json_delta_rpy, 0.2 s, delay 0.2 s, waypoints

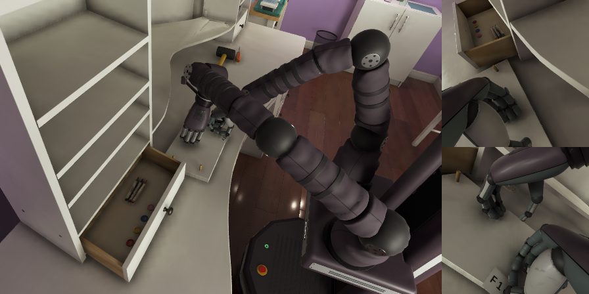R 572 -162 13, 0 0 -100, 100 0 0, 0, tips 17 33 121, 18 48 122, 7 34 79, -8 32 70, -22 32 62. L 679 -100 42, 21 -35 -91, 1 -93 36, 37, tips 15 -15 139, 21 -68 141, 4 -67 140, -13 -70 136, -27 -72 121. Camera 432 687 765, 10 -72 -69, -95 -28 16

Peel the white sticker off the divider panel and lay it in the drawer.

{"right": {"position": {"x": 0.8, "y": -0.2, "z": 0.9}, "rotation": {"roll": 0.0, "pitch": 0.1, "yaw": 0.0}, "thumb": {"thumb_x": 0.9, "thumb_y": 6.8, "thumb_z": -1.6}, "index": {"index_x": 0.9, "index_y": -5.9, "index_z": -2.1}, "middle": {"middle_x": -0.1, "middle_y": 0.4, "middle_z": 0.1}, "ring": {"ring_x": 0.0, "ring_y": 0.2, "ring_z": -0.1}, "little": {"little_x": 0.0, "little_y": 0.0, "little_z": -0.8}}, "left": {"position": {"x": 0.3, "y": -0.3, "z": -7.2}, "rotation": {"roll": -0.7, "pitch": -0.2, "yaw": -0.6}, "grip": 0.42, "thumb": {"thumb_x": 0.0, "thumb_y": 0.4, "thumb_z": 0.0}, "index": {"index_x": 0.0, "index_y": 0.1, "index_z": 0.0}, "middle": {"middle_x": -2.5, "middle_y": -22.6, "middle_z": 6.1}, "ring": {"ring_x": 0.0, "ring_y": -6.9, "ring_z": 3.0}, "little": {"little_x": 0.0, "little_y": -0.2, "little_z": 0.0}}}
